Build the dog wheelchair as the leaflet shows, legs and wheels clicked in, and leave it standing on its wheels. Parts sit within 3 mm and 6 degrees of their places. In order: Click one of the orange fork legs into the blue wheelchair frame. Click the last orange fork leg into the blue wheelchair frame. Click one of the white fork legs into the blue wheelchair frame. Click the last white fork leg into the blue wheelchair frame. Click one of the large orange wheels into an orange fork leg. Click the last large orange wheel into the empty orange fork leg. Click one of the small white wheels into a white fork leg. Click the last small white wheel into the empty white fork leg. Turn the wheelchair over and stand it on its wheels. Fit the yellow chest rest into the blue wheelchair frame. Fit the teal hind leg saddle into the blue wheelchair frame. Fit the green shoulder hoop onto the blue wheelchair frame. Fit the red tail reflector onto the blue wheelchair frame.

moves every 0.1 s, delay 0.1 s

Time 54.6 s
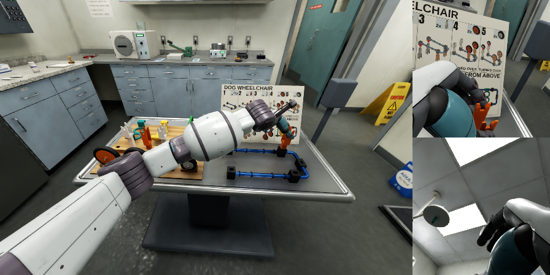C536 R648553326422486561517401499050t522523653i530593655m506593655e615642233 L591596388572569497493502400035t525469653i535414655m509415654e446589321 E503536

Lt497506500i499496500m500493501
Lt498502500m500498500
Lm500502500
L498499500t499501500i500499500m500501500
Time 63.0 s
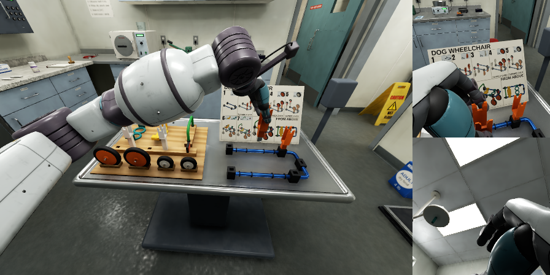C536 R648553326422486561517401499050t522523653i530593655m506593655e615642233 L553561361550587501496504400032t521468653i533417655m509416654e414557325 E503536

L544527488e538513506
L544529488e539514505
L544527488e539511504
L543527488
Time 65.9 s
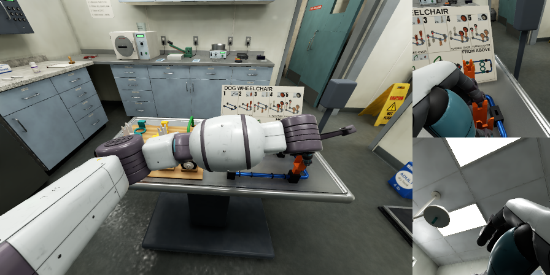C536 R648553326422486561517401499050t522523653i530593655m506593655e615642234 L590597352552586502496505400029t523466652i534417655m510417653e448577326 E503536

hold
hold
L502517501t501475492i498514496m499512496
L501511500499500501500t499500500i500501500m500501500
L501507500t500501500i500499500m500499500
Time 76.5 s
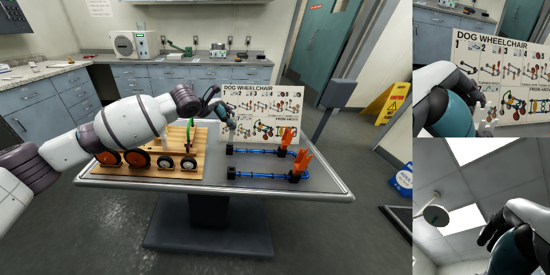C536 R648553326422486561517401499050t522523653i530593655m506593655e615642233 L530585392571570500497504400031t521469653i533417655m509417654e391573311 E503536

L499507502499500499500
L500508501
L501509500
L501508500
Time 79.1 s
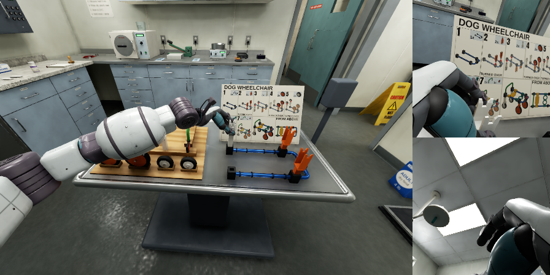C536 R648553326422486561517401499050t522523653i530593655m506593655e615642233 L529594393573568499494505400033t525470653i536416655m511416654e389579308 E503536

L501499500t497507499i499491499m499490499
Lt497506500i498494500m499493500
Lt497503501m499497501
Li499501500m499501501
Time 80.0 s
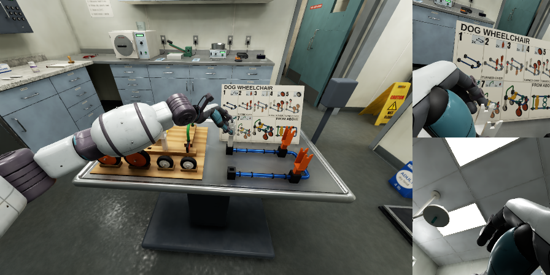C536 R648553326422486561517401499050t522523653i530593655m506593655e615642233 L526589393573568499494505400052t522478653i534406655m509406655e387575308 E503536

L451478499e466481480
L449482499e466482478
L448486499499500501500e467486476
L447491498e468488474
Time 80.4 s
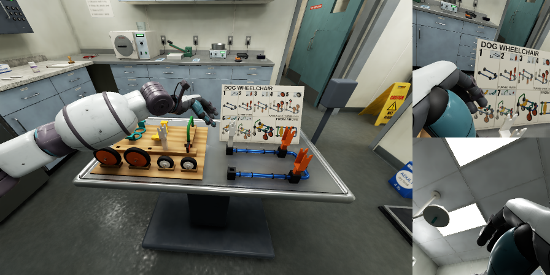C536 R648553326422486561517401499050t522523653i530593655m506593655e615642233 L506580393573568500494505400052t522478653i534406655m509406655e373568300 E503536

L447494499e469488472
L446497499500499501500e471491471
L446499499e473493471
L446500499e475493471
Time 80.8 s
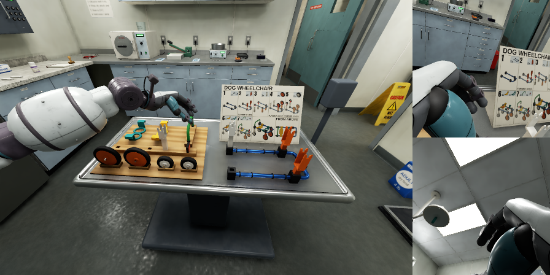C536 R648553326422486561517401499050t522523653i530593655m506593655e615642233 L483577392572570500495505400052t522478653i534406655m509406655e359564288 E503536

L446500499499500500500e477493471
L447502498499500501500e480493473
L449507498e482496473
L452514499499499501500e485497476
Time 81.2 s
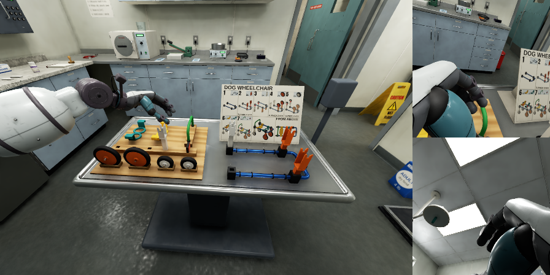C536 R648553326422486561517401499050t522523653i530593655m506593654e615642233 L460577391571570500496504400052t522478653i534406655m509406655e349561275 E503536

L466520500
L483522500
L494515500
hold
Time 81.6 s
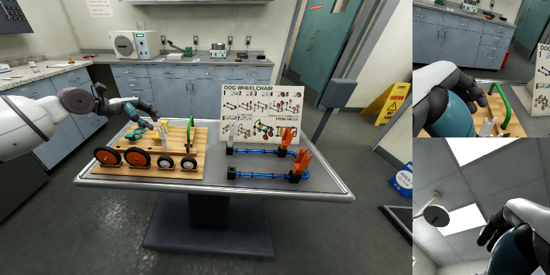C536 R648553326422486561517401499050t522523653i530593655m506593655e615642233 L445585391571571500497503400052t522478653i534406655m509406655e345561267 E503536

hold
hold
L505508500
L510515500
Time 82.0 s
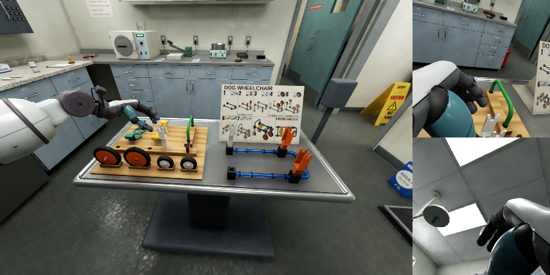C536 R648553326422486561517401499050t522523653i530593655m506593655e615642233 L444586391571571500497503400052t522478653i534406655m509406655e344561267 E503536

L513518500
L514517500t500497500i500502500m500502500
L513515500t500494500i500506500m500505500
L511512500t500491500i500509500m500509500
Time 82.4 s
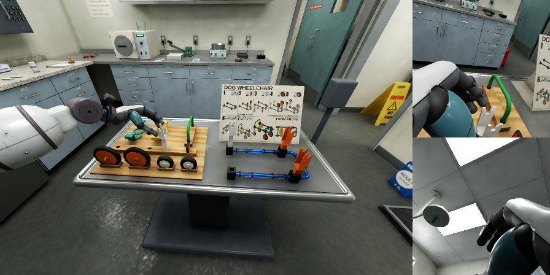C536 R648553326422486561517401499050t522523653i530593655m506593655e615642233 L449593391571571500496503400051t522478653i534406655m509406655e346564269 E503536

L507507500t500490500i500506500m500505500
Lt500496500i500506500m500505500
Lt499497500i500504500m500504500
Lt500499499i499502499m500502499
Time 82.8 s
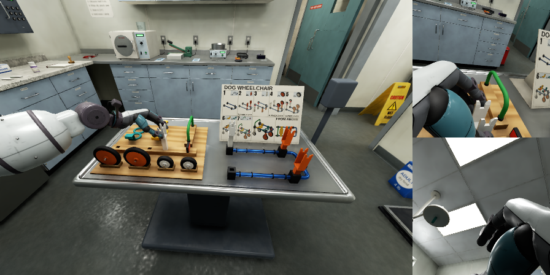C536 R648553326422486561517401499050t522523653i530593655m506593655e615642233 L452596391571571500497503400034t522469653i534414655m509413655e347566270 E503536

Lt500494498i499502499m500502499
Lt501489497i499504498m500503498
Lt501489498i500505499m500504499
L500498500m500505499
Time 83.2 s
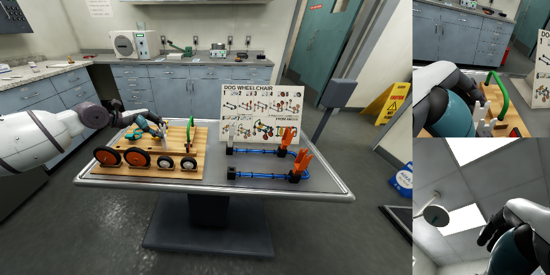C536 R648553326422486561517401499050t522523653i530593655m506593654e615642233 L452596391571571500497503400032t522468653i533416654m509415654e347566270 E503536

L500489500
L501479499t501490498i499506499
L506473497
L513473494e500490504
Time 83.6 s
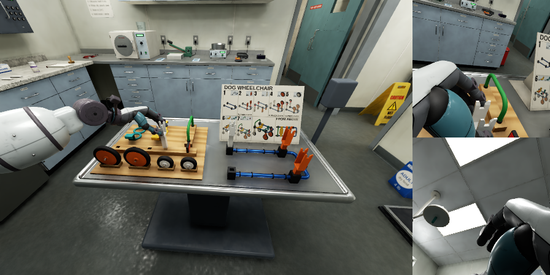C536 R648553326422486561517401499050t522523653i530593655m506593655e615642233 L452592390571571500497503400032t522468653i534416654m509415654e347565270 E503536

L526475488e502490507
L538477482e505494510
L545480479e508498513
L546483479e510499516
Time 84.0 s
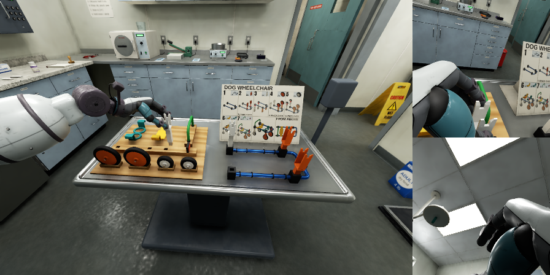C536 R648553326422486561517401499050t522523653i530593655m506593655e615642233 L463581385571571500497503400031t522468653i534416654m509415654e348561273 E503536

L547487478e512501518
L547491477e514503519
L548494477e517505521
L549499477e519507523
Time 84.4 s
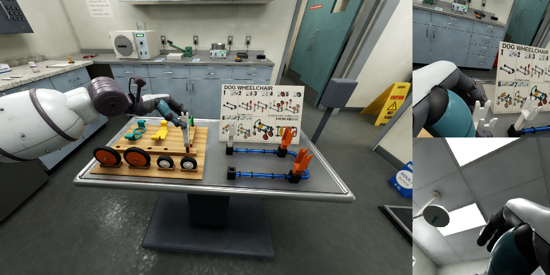C536 R648553326422486561517401499050t522523653i530593655m506593655e615642233 L483575376571571500497503400031t522468653i534416654m509415654e353561281 E503536

L549502477
L548504477
L548506477
L548509477e530513525
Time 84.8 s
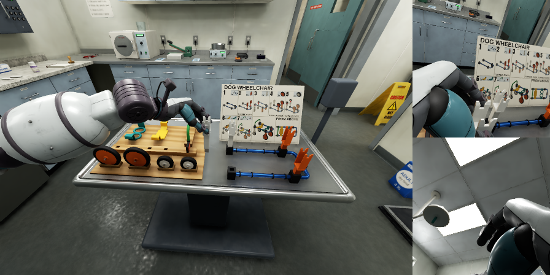C536 R648553326422486561517401499050t522523653i530593655m506593655e615642233 L504575366571571500497503400031t522468653i534416654m509415654e362565291 E503536

L546510478e529513523
L540512481e529514520
L527517487e521514512
L514518494
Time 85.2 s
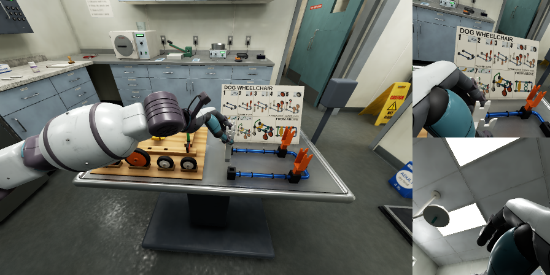C536 R648553326422486561517401499050t522523653i530593655m506593655e615642233 L524579357571570500497503400031t522468653i534416654m509415654e375572301 E503536

L504512498
L500504499
hold
hold
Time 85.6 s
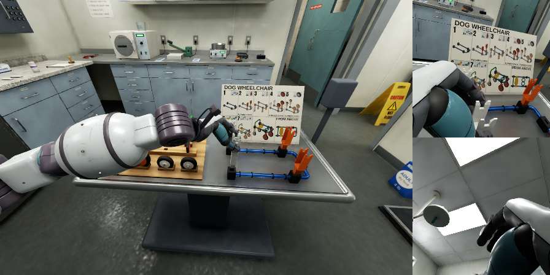C536 R648553326422486561517401499050t522523653i530593655m506593654e615642233 L527584355571570500497503400031t522468653i534416654m509415654e378575302 E503536

L500503500
L500506500500499501500
L500508500
L500508500
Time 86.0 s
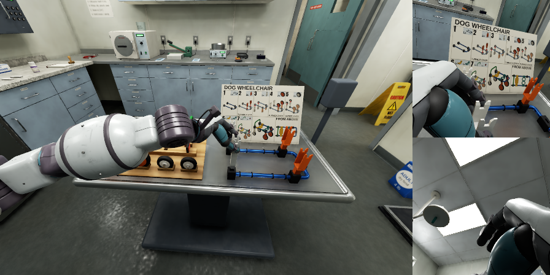C536 R648553326422486561517401499050t522523653i530593655m506593655e615642233 L527586355571571500497503400031t522468653i534416654m509415654e378576302 E503536

L500508501
L500507501
L500505500
hold
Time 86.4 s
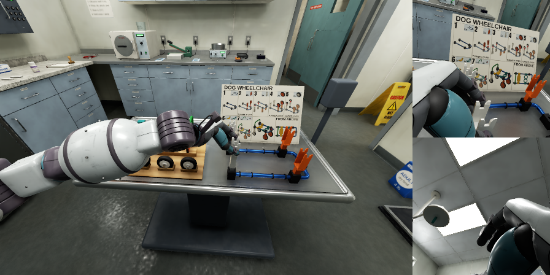C536 R648553326422486561517401499050t522523653i530593655m506593655e615642233 L527589355570571501497503400031t522468653i534416654m509415654e378578301 E503536

hold
hold
L500504500t503478494i499511497m499511496
L500509500t505462486i498519494m499519492
L500513500t506453479i497524491m498523489e498504497
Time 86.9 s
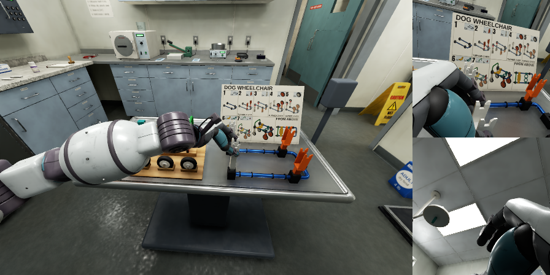C536 R648553326422486561517401499050t522523653i530593655m506593655e615642233 L527590355570571501497503400031t522467653i534416654m509416654e378579301 E503536

L500514500500501500500t506453479i497524492
L500517500t505453479i497525492m498523490
L500523500499501500500
L500523501498501501500
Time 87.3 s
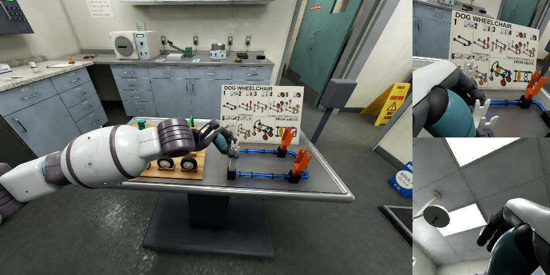C536 R648553326422486561517401499050t522523653i530593655m506593655e615642234 L527593356571570501496505400029t524466652i534416654m508417653e378581300 E503536

L501522501
hold
hold
L502515501498499501500t500464486i496520494m499518493
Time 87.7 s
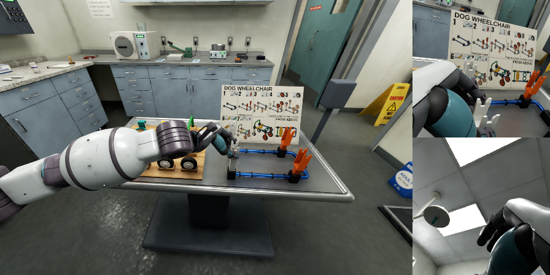C536 R648553326422486561517401499050t522523653i530593655m506593655e615642234 L527594356572570500495506400029t527465652i535416654m508417653e377581300 E503536

L501510500499500501500t500487497i499507499m500506499
L501506500499500501500t500501500i501500500m500500501
L501503500499500500500i501500500m500501500
L501502500m500500499
